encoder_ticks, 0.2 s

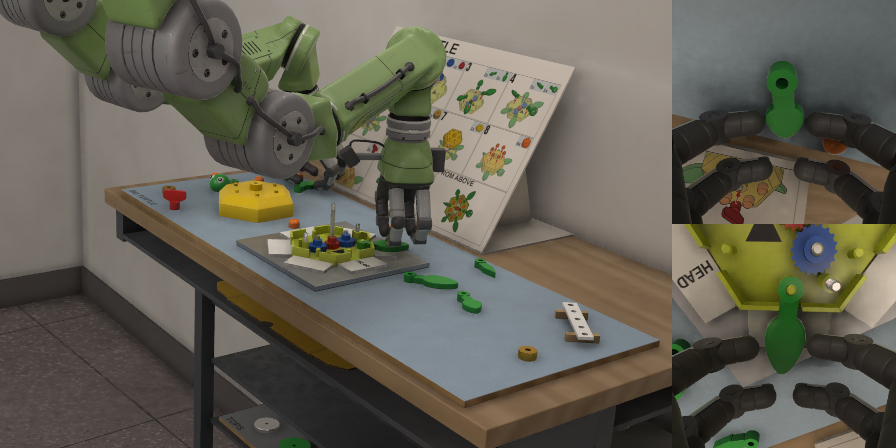R joints -18 21 18 67 131 132 86, 556 -45 33, 0 0 -100, 45 90 0, 30, tips 18 -23 131, 18 23 131, -18 13 128, -18 -14 128. L joints 10 25 11 64 147 99 69, 650 306 13, 28 9 -96, -33 94 0, 25, tips 18 21 130, 18 -20 130, -18 -15 130, -18 15 131. Torso joints 722. Base. Camera -344 -1142 522, 55 77 -31, 82 -57 5
1845,2285,2247,2806,3541,3556,3022,30,18,-23,131,18,23,131,-18,13,128,-18,-14,128,2158,2328,2173,2777,3720,3177,2836,25,18,21,130,18,-20,130,-18,-15,130,-18,15,131,722,0,0,2048

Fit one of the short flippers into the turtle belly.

1892,2244,2280,2853,3493,3624,3085,36,18,-25,131,18,26,131,-18,23,130,-18,-23,130,2158,2325,2174,2779,3717,3177,2835,5,18,13,127,18,-7,125,-18,-6,125,-18,5,125,721,0,0,2048
